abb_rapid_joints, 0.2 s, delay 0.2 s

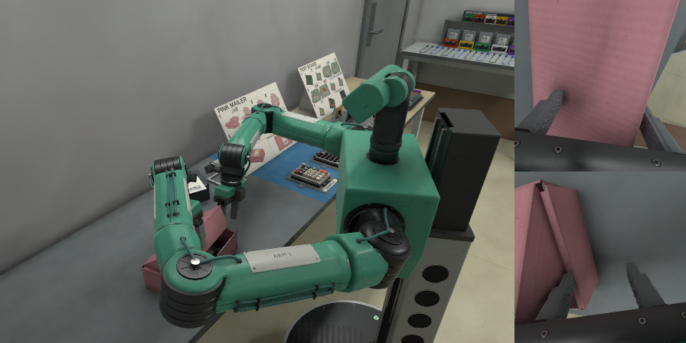R joints 89 31 -84 119 -92 82 -75, 472 -19 81, 7 23 -97, -28 -93 -24, 64. L joints 103 35 -94 102 107 -96 -41, 541 144 131, -13 4 -99, -94 30 14, 91. Torso joints 474. Base. Camera 215 869 812, 15 -84 -52, -98 -18 0
T_ROB_R: MoveAbsJ [88.9,30.5,-84.0,118.6,-91.8,81.6,-74.9], vmax, fine, tool0;
T_ROB_R: g_MoveTo 64.0;
T_ROB_L: MoveAbsJ [102.9,35.4,-94.2,101.8,106.8,-96.3,-41.2], vmax, fine, tool0;
T_ROB_L: g_MoveTo 90.6;
Set_torso [473.8];
Set_base [0.0,0.0,0.0];

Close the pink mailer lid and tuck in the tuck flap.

T_ROB_R: MoveAbsJ [89.5,29.7,-84.5,118.2,-90.9,83.5,-75.8], vmax, fine, tool0;
T_ROB_R: g_MoveTo 63.9;
T_ROB_L: MoveAbsJ [102.4,36.4,-94.3,104.7,105.1,-94.0,-38.1], vmax, fine, tool0;
T_ROB_L: g_MoveTo 90.4;
Set_base [0.2,0.1,0.0];
